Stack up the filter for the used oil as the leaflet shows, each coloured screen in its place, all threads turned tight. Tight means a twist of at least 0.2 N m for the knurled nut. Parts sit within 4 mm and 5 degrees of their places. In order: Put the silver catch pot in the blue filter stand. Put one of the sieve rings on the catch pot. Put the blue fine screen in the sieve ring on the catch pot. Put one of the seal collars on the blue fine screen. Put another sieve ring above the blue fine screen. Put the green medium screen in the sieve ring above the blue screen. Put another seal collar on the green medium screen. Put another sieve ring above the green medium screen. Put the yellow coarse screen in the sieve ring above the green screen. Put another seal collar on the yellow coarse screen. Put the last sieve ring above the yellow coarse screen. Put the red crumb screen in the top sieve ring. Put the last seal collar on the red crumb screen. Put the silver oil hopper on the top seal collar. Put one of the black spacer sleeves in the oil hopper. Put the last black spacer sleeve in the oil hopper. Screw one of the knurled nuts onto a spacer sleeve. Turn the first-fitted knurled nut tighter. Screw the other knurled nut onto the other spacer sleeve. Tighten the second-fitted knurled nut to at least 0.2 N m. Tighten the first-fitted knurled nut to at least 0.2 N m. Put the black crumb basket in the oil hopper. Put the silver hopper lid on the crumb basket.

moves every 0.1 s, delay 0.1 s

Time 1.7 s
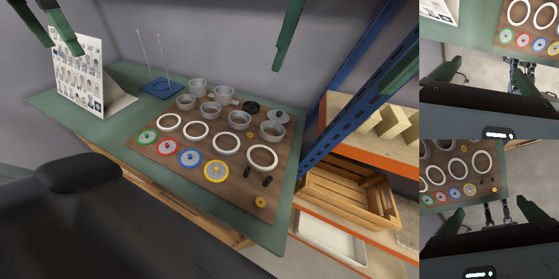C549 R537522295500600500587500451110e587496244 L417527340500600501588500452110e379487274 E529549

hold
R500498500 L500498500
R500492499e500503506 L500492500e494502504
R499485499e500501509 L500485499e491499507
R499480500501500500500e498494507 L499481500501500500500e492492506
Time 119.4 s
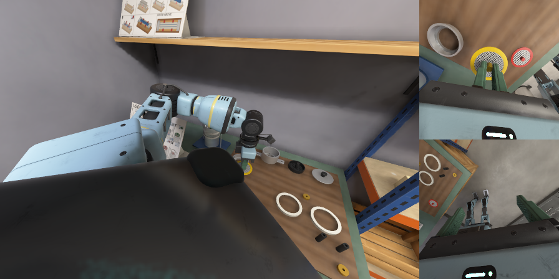C538 R614532212500600500544500410110e589505146 L535617353500600500486500401013e460549366 E564538

L470487544
L471487544
L471486544
L470486544
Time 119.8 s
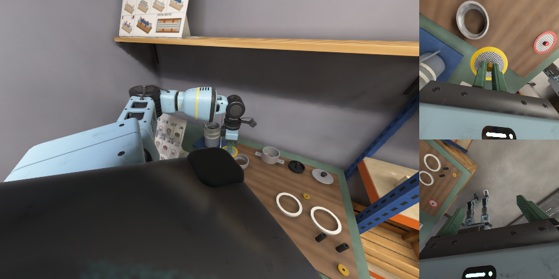C538 R614532212500600500544500410110e589505146 L520610375500600499486499401013e445549364 E564538

L470486544501500500500
L471487544
L473487545
L476488548
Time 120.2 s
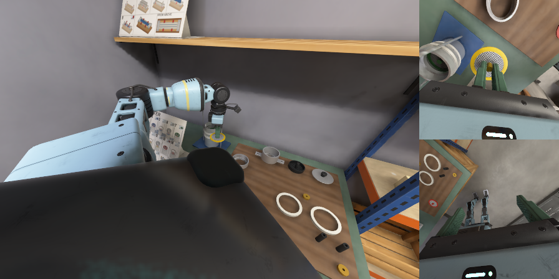C538 R614532212500600500544500410110e589505146 L506604394500600499486499401013e437549361 E564538

L484492551
L493496553501500501500
L500501550e534493510
L504505542
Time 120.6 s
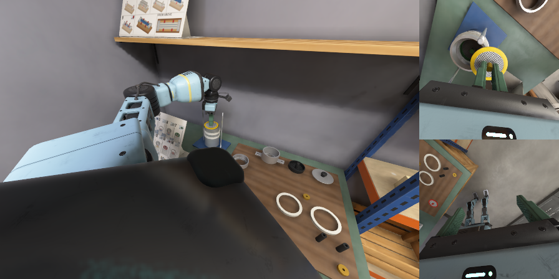C538 R614532212500600500544500410110e589505146 L500601416500600498486498401013e442549363 E564538

L504508527
L502514510
L501509502
hold
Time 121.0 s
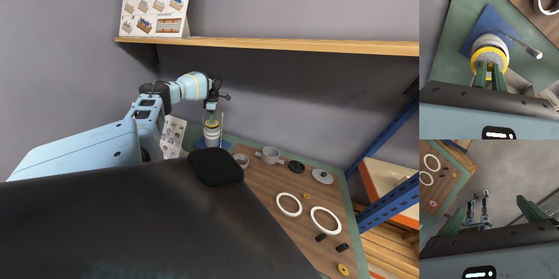C538 R614532212500600500544500410110e589506146 L500606426500600499486499401013e453547365 E564538

L501500500
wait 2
L501502499
L501504499
L501506499
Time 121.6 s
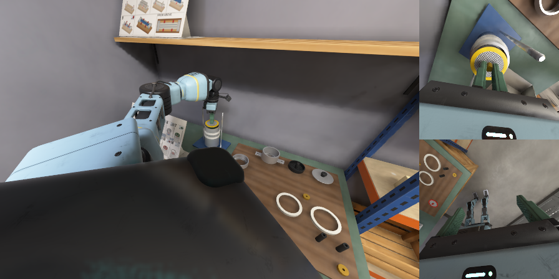C538 R614532212500600500544500410110e589506146 L501606426500600500486500401013e453548365 E564538

L501506500
L500506500
L500505500
L500505500
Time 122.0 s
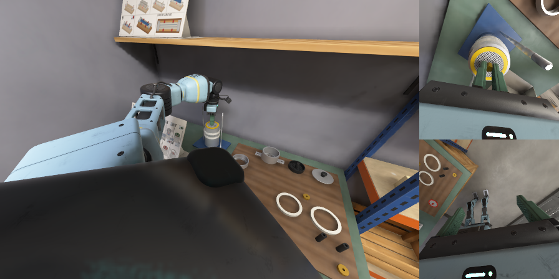C538 R614532212500600500544500410110e589506146 L501608426500600500486500401013e453548366 E564538

L500506500
L500506500
L500505500
L500505500
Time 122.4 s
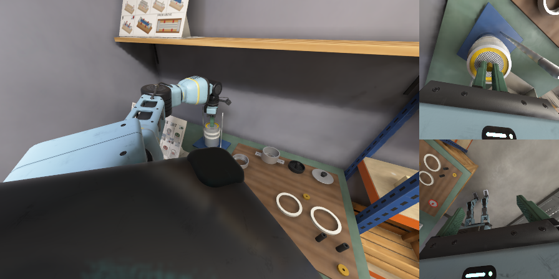C538 R614532212500600500544500410110e589506146 L501611426500600500486500401013e454549366 E564538

L500505500
L500505500
L500504500
L500503499
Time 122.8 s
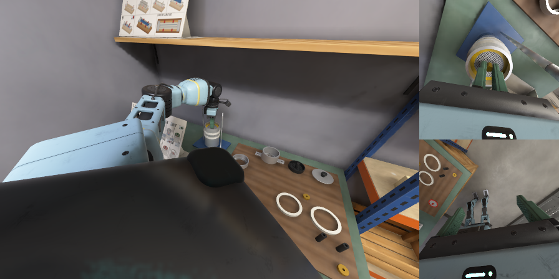C538 R614532212500600500544500410110e589506146 L501613426500600500486500401013e454550366 E564538

L500502499
L500502500
hold
hold
L500500500
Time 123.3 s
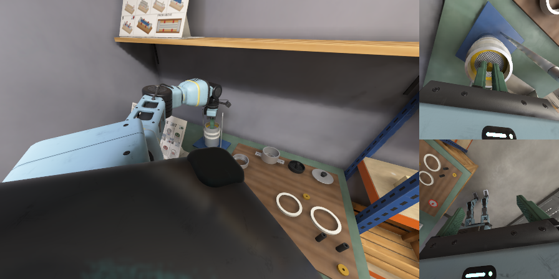C537 R614532212500600500544500410110e589506146 L501614426500600500486500401013e454550366 E564538

hold
hold
hold
L500500500500500500518
hold
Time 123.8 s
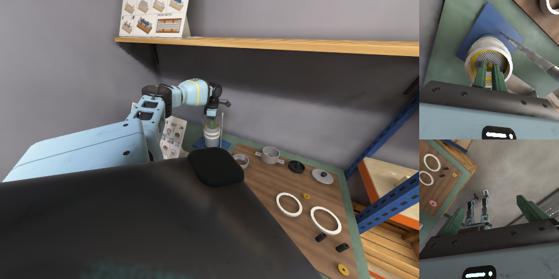C538 R614532212500600500544500410110e589506146 L501614425500600500486500401013e454550366 E564538

hold
hold
L500499500
L500491500
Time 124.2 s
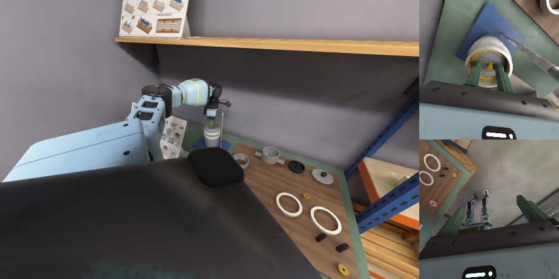C538 R614532212500600500544500410110e589506146 L501614425500600500486500401031e454550366 E564538

L500481499
L499473489
L497470476
L497479462
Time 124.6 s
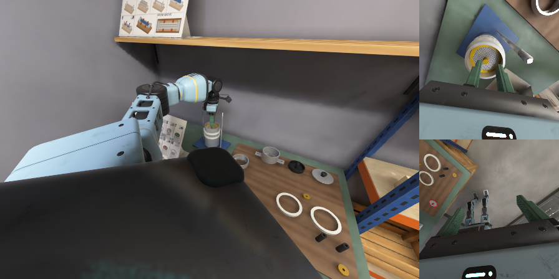C538 R614532212500600500544500410110e589505145 L501605422500600500486500401031e451548365 E564538

L499491452500500500540
L505496452500500500540
L512497457499500500540
L513497470499500500540
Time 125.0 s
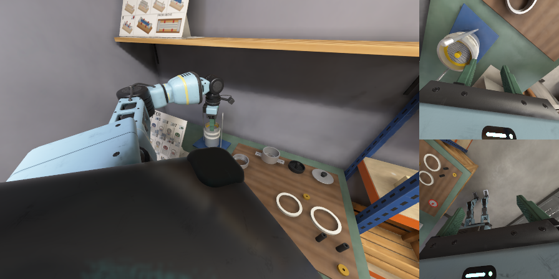C538 R614532212500600500544500410110e589506146 L502600403500600501486501401059e438549362 E564538

L510498483499500500540
L512498485499500500530
L517498480
L526500473
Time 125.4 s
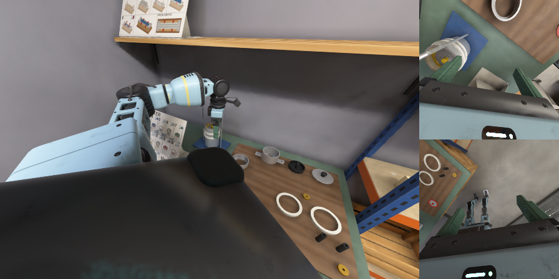C538 R614532212500600500544500410110e589506146 L508599394500600501486501401110e438549361 E564538

L534504466
L537508464499500500500
L538511465e529495507
L538512466
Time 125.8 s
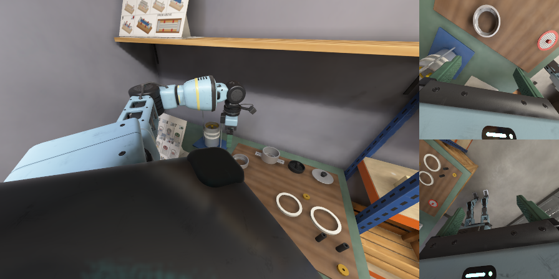C538 R614532212500600500544500410110e589506146 L523601379500600500486500401110e446548364 E564538

L538512467
L538514465
L538512466
L538512466e541499500
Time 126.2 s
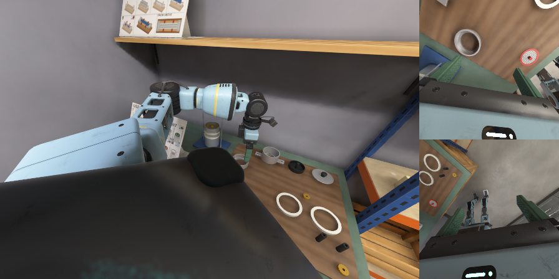C538 R614532212500600500544500410110e589506146 L540607364500600500486500401110e462547366 E564538

L538512466e543499497
L538512466e543501495
L538512466e544502492
L537514466e545505489
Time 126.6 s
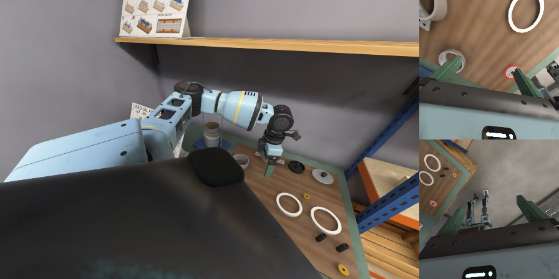C538 R614532212500600500544500410110e589505146 L558612349500600500486500401110e481547365 E564538

L539511467e544505486
L538513466e544506483
L537513466
L531519472
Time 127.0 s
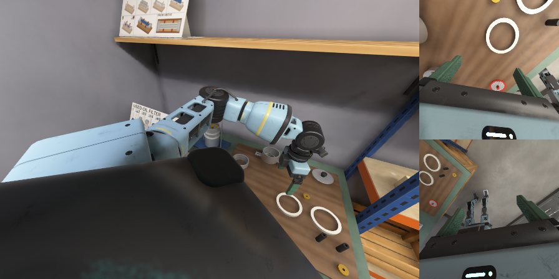C538 R614532212500600500544500410110e589506146 L575618334500600500486500401110e501549359 E564538

L523526480
L513524489
L504517497
L500510500
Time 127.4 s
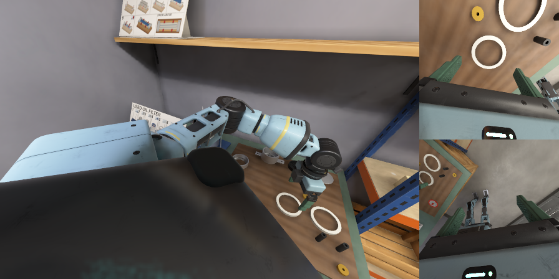C538 R614532212500600500544500410110e589506146 L583628327500600500486500401110e513555352 E564538

hold
hold
hold
L500510501
L499522501
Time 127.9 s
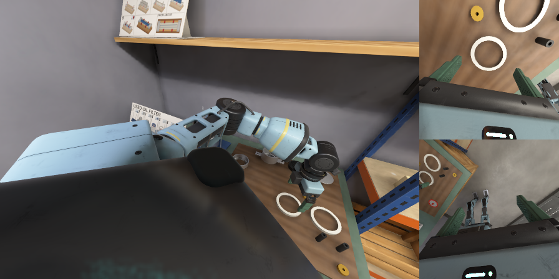C538 R614532212500600500544500410110e589506146 L583629327500600500486500401110e513556352 E564538

L499533500e503513496
L500536500e504515495
L500529500e503514496
L499519500e501509497
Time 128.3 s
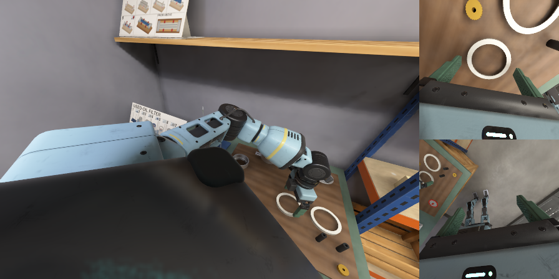C538 R614532212500600500544500410110e589506146 L583642327500600500486500401110e514562350 E564538

L500507500
L500502500
hold
L500500500499500500482
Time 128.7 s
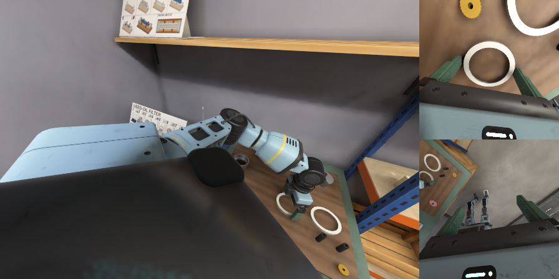C538 R614532212500600500544500410110e589506146 L583647327500600500486500401110e515565349 E564538

hold
L500500500500500500500
hold
L500498500
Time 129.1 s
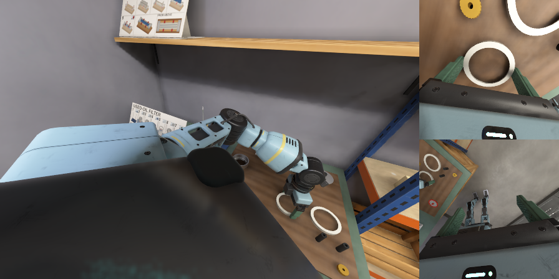C538 R614532212500600500544500410110e589506146 L583647327500600500486500401100e515565349 E564538

L500489501500500500492
L498478503
L488469510
L477468520
